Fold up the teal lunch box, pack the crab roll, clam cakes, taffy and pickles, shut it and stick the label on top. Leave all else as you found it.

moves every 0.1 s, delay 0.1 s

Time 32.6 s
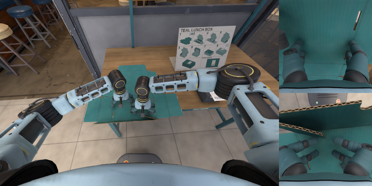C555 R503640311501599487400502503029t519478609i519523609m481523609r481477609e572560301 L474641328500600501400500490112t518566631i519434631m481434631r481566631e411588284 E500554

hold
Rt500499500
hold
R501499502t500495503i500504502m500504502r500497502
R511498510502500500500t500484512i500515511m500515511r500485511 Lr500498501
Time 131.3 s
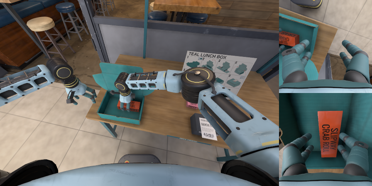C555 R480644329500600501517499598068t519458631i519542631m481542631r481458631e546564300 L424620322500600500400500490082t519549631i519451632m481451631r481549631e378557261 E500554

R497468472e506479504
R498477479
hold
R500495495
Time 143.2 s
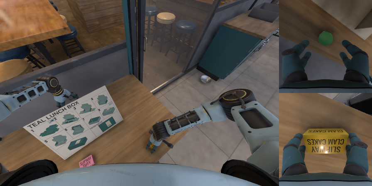C555 R524677280500600500442500419112t519436631i519565631m481565631r481435631e586579290 L379657336500600500462500407081t519548631i519452632m481451631r481548631e382569266 E500554

Rt500505500i500496500m500495500r500505500 L501543499t500495500i500504500m500505500r500495500
Rt500506500i500496500m500495500r500505500 L501541499i500504500m500505500r500495500
Rt500505500i500496500m500495500r500505500 L501534498t500495500m500505500r500495500
Rt500500501i500501500m500501500r500504500 L501522498t500495500i500504500m500505500r500495500
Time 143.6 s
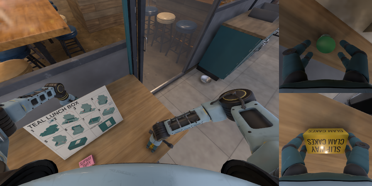C555 R524677280500600500442500419100t519443631i519560631m481559631r481442631e586579290 L379671336501600500462500407070t519543631i519456631m481457631r481543631e388577271 E500554

Rt500499500i500501500m500501500r500501500 Lt500495500i500504500m500505500r500495500
Rt500505501i500494501m500493501r500504501 Lt500495500i500504500m500505500r500495500
Rt500510501i500487502m500486502r500510502 Lt500495500i500504500m500505500r500495500
Rt500512501i500483502m500483502r500515502 Lt500495500i500504500m500505500r500495500
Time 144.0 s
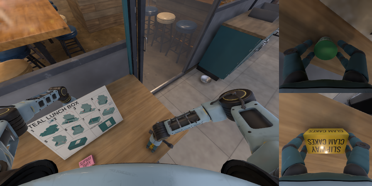C555 R524677280500600500442500419099t519444631i519560631m481559631r481444631e586579290 L379677336500600500462500407060t519537631i519460631m481462631r481537631e391580272 E500554

Ri500486502r500515502 Lt500495500i500505500m500505500r500495500
Lt500495500i500505500m500505500r500495500
Lt500495500i500505500m500505500r500495500
Lt500495500i500505500m500505500r500495500
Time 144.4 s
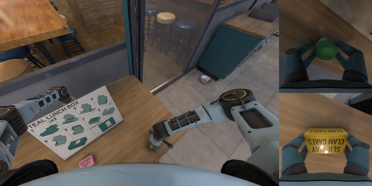C555 R524677280500600500442500419094t519447631i519556631m481556631r481446632e586579290 L379677336500600500462500407049t519531631i519465632m481468631r481532631e391580272 E500554

Lt500495500i500505500m500505500r500495500
Lt500499500i500506500m500501500r500495500
Li500506500r500499500
Lt500496499i500505499m500505499r500496499
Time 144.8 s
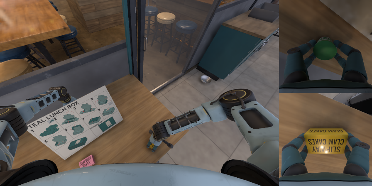C555 R524677280500600500442500419093t519447631i519556631m481556631r481447632e586579290 L379677336500600500462500407041t519527632i519470632m481470632r481528631e391580272 E500554

Lt500492498i500509498m500511498r500490498
Lt500489497i500513496m500516496r500485496
Li500513496
hold
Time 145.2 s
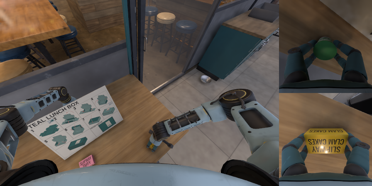C555 R524677280500600500442500419093t519447631i519556631m481556631r481447632e586579290 L379677336500600500462500407038t519526631i519471631m481472631r481526631e391580272 E500554

Li500513497
R501494499 L501493499
R501484499 L501485499
R501471499 L501472499
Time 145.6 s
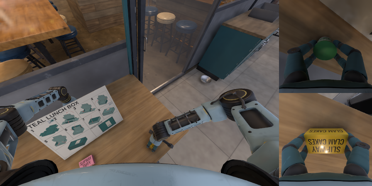C555 R524676280500600500442500419093t519447631i519556631m481556631r481447632e586579290 L379676336500600500462500407038t519525631i519472631m481472631r481526631e391580272 E500554

R500458499 L501458499e481476491
R497449504500507500500 L501444499
R491444512500519500500 L501434499
R485443520500532500500 L501427498
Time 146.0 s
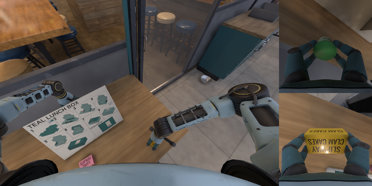C555 R524662281500600501438500421093t519447631i519556631m481556631r481447632e590572291 L379661336500600501462501407038t519525631i519472631m481472631r481526631e385572268 E500554

R481444525499540500500e497481507 L501423499
R478446528499544500500e492482509 L501422499
R477447529500546500500e489483510 L501422499
R479452527500543501500e487485509 L501423499
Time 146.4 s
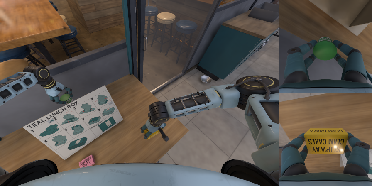C555 R517643290500600500410500457093t519447631i519556631m481556631r481447632e590566293 L379636336500600501462501407038t519525631i519472631m481472631r481526631e379562262 E500554

R482459522500536501500e488487508 L501423498
R488471515500525501500e491493505 L502429498
R493483508501514500500e495497503 L502439498
Re497498502 L502452499
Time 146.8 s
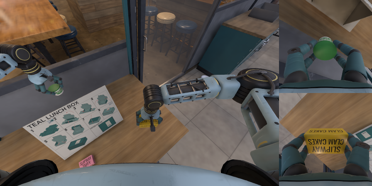C555 R511630298500600499400500496093t519447631i519556631m481556631r481447632e586561296 L379611336500600501462501407038t519525631i519472631m481472631r481526631e377555258 E500554

L502465499
L501477499
hold
hold
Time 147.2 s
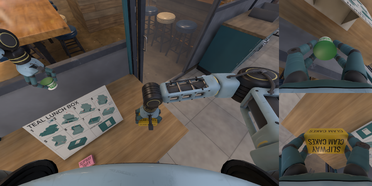C555 R510629298500600500400500499093t519447631i519556631m481556631r481447632e585560296 L379599336500600500462501407038t519525631i519472631m481472631r481526631e377553259 E500554

hold
hold
B498501501
B492505505
Ri500487502m500485502r500511501 B483511511
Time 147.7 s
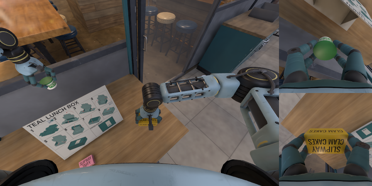C555 R510629298500600500400500499093t519447631i519556631m481556631r481447632e585560296 L379599336500600500462500407038t519525631i519472631m481472631r481526631e377553259 E500554

R499498496500500500500 B474516517
B465521522
B458525526
B453528530
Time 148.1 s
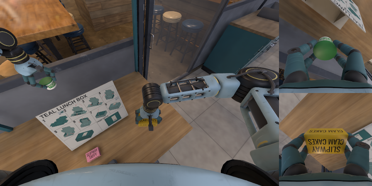C556 R510629297500600500400500499093t519447631i519556631m481556631r481447632e585560295 L379598335500600500462500407038t519525631i519472631m481472631r481526631e376552257 E500554

R501500499 L501499499 B448531533
B445533535
B443533536
B443533536
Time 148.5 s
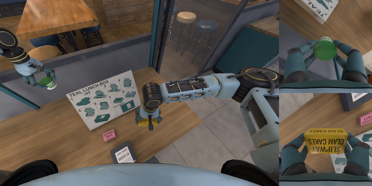C556 R510629298500600500400500499093t519447631i519556631m481556631r481447632e585560296 L379599336500600500462500407038t519525631i519472631m481472631r481526631e376553258 E500554

B445533535
B448531533
B451528531
B457525527
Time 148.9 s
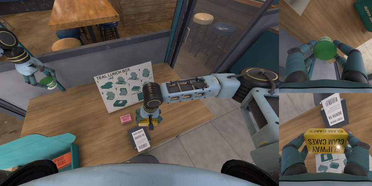C555 R511629298500600500400500499093t519447631i519556631m481556631r481447632e587560297 L379599336500600500462501407038t519525631i519472631m481472631r481526631e378553260 E500554

B464522523
B472518518
B480512513
B489506507
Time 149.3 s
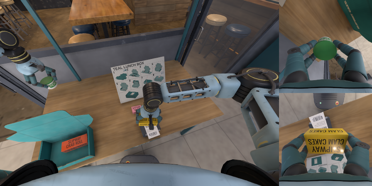C555 R511629299500600500400500499093t519447631i519556631m481556631r481447632e587560297 L380599337500600501462501407038t519525631i519472631m481472631r481526631e378553261 E500554

B497504503
B499508504
B497516510
L496500497500500500500 B494525516
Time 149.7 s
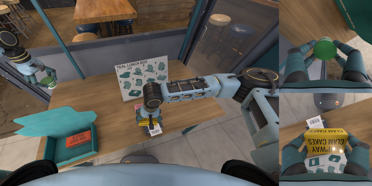C555 R510629299500600500400500499093t519447631i519556631m481556631r481447632e585560296 L379598337500600500462500407038t519525631i519472631m481472631r481526631e376553260 E500554

B492534522
B489542526
B488548530
B487552532
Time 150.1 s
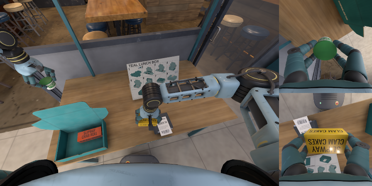C555 R510629298500600500400500499093t519447631i519556631m481556631r481447632e585560296 L378598336500600500462500407038t519525631i519472631m481472631r481526631e376553259 E500554

B486555534
L502499499 B485556536
B486556536
B486555535
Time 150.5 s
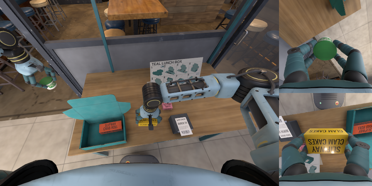C556 R510629298500600500400500499093t519447631i519556631m481556631r481447632e585560296 L379599336500600500462500407038t519525631i519472631m481472631r481526631e377553259 E500554

B487553533
B488548530
B489542527
B491536523
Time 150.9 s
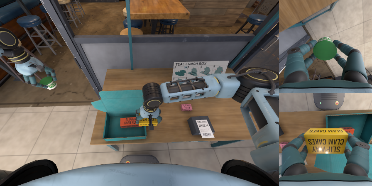C555 R511629298500600500400500499093t519447631i519556631m481556631r481447632e587560296 L380599336500600500462500407038t519525631i519472631m481472631r481526631e378553260 E500554

B493528518
B496519512
Li501513498m501514497r501486496 B498510506
hold
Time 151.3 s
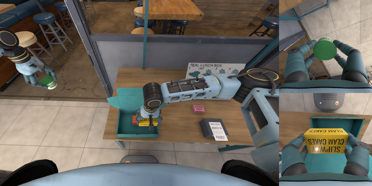C555 R511629298500600500400500499093t519447631i519556631m481556631r481447632e588560297 L380599336500600500462500407038t519525631i519472631m481472631r481526631e378553260 E500554

hold
hold
hold
hold
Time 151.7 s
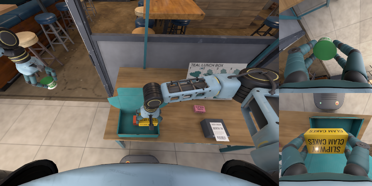C555 R510629298500600500400500499093t519447631i519556631m481556631r481447632e585560296 L379598336500600500462500407038t519525631i519471631m481472631r481526631e376553259 E500554

hold
hold
hold
hold
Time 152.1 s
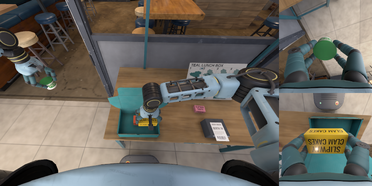C555 R511629298500600500400500499093t519447631i519556631m481556631r481447632e586560296 L379599336500600500462500407038t519525631i519471631m481472631r481526631e377553260 E500554

hold
hold
Lt499492498i501513496m501514496r501486496
hold
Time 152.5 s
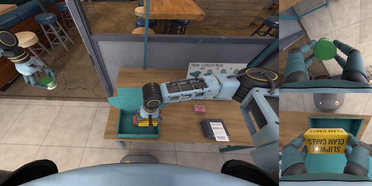C555 R510629298500600500400500499093t519447631i519556631m481556631r481447632e585560296 L379599336500600500462500407038t519525631i519471631m481472631r481526631e377553259 E500554

R501504499e500504500 L502503499e501505502
R502511499e500512500 L502510499i501513497m501514496r501486496e501512502
R501520499e500521500 L502520499e501521502
R501528499e499526500 L501528499e501525501
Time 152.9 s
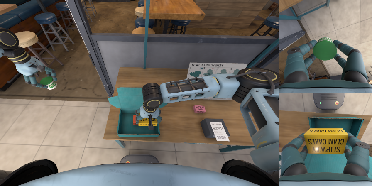C555 R510629298500600500400500499093t519447631i519556631m481556631r481447632e586561296 L379599336500600500462500407038t518525631i519472631m481472631r481526631e377553260 E500554

R501527499e499526500 L501527499e500525501
R501528499e499526500 L501527498e500526501
R501525499e500525500 L501524498e500525501
R501523498e500524500 L501522498e501524502
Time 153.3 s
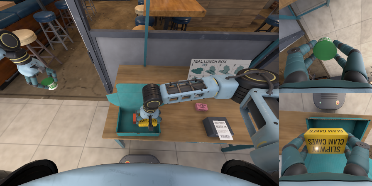C555 R510631298500600500400500499093t519447631i519556631m481556631r481447632e586561296 L379600336500600500462500407038t518525631i519472631m481472631r481526631e377553259 E500554

R501521499e500522500 L501520498e501522502
R501519499e500520500 L501518499e501521502
R501517499e500519500 L501517499e501520502
R501512499e500516501 L501512499e501518502
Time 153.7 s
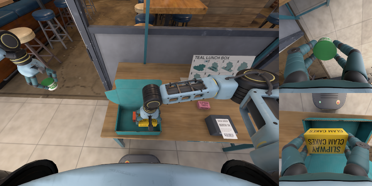C555 R510631298500600500400500499093t519447631i519556631m481556631r481447632e585562296 L379601336500600500462500407038t518525631i519472631m481472631r481526631e377554259 E500554

Re500511501 Le502512502
hold
hold
hold
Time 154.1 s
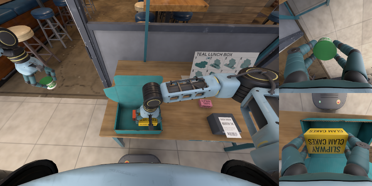C555 R510628298500600500400500499093t519447631i519556631m481556631r481447632e586560296 L379598336500600500462500407038t518525631i519472631m481472631r481526631e377552259 E500554

hold
R501514498500501500500t500510501
R500528497500502500500
R500540497
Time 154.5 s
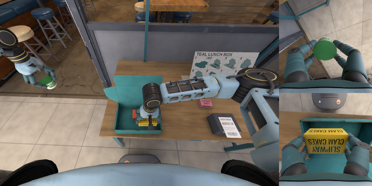C555 R510631298500600500400500500093t519447631i519556631m481556631r481447632e586561296 L379598336500600500462500407038t518525631i519472631m481472631r481526631e377552260 E500554

R500542498
R501538499501501501500
R501532499
R501525498
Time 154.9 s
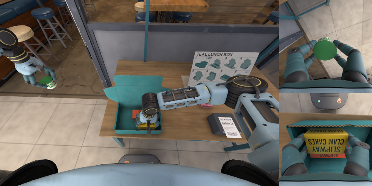C555 R510645298500600500400500501093t519447631i519556631m481556631r481447632e584568296 L379598336500600500462500407038t518525631i519472631m481472631r481526631e377552260 E500554

R501519498
R501515499
R501513499500500500500
R501509499
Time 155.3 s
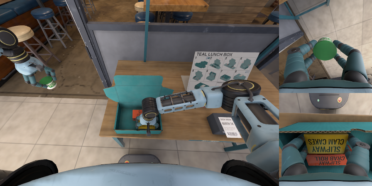C555 R510652298500600500400500501093t519447631i519556631m481556631r481447632e583572295 L379598336500600500462500407038t518525631i519472631m481472631r481526631e377552260 E500554

hold
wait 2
R501501499t500505501i500494502m500493502r500505501
Rt500499500i500499500m500499500r500499500e499497501
Rt500498500i500502500m500502500r500498500
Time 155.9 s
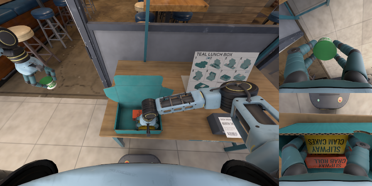C555 R510654298500600500400500501093t519447631i519557631m481556631r481447632e582573295 L379598336500600500462500407038t518525631i519472631m481472631r481526631e377552260 E500554

Rt500496500i500504500m500504500r500496500
Rt500489500i500508500m500509500r500491500
Rt500489500i500508500m500509500r500490500
Rt500494500m500505500r500494500
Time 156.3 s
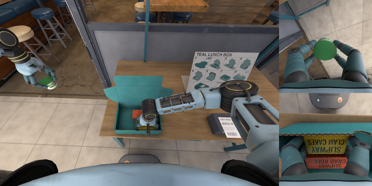C555 R510654298500600500400500501105t519441631i519562631m481561631r481441632e582572295 L379599336500600500462500407038t518525631i519472631m481472631r481526631e377552260 E500554

Ri500501500m500499500
Rt500501500i500498500m500498500
hold
R500494499
R500486499
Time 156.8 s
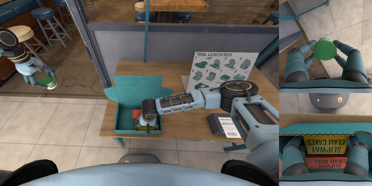C555 R510654298500600500400500501112t519435631i519565631m481565631r481435632e582572295 L379599336500600500462500407038t518525631i519472631m481472631r481526631e377552260 E500554

R499477499
R498471500
R499464499
R504455499
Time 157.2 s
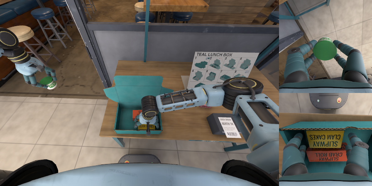C555 R509646298500600500400500501112t519435631i519565631m481565631r481435632e583570296 L379599336500600500462500407038t518525631i519472631m481472631r481526631e377552260 E500554

R520458497
R544473496500501500500
R564489496500502500500e557483469
R575499497
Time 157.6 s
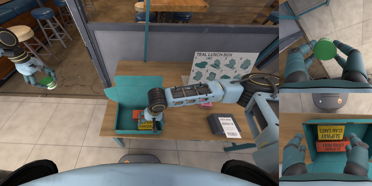C555 R518634297500600501400500502112t519435631i519565631m481565631r481435632e591563294 L379599336500600500462500407038t518525631i519472631m481472631r481526631e377552260 E500554

R578501499499502499500
R578502503499502499500
R577502507
R576503512500502499500
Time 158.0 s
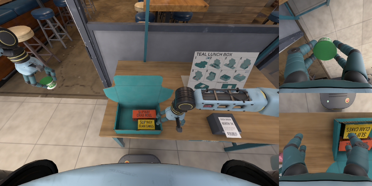C555 R543634298499600500400499504112t519435631i519565631m481565631r481435632e611558277 L379598336500600500462500407038t518525631i519472631m481472631r481526631e376552260 E500554

R576503517
R576503522500502499500
R575503526
R573503529500502499500
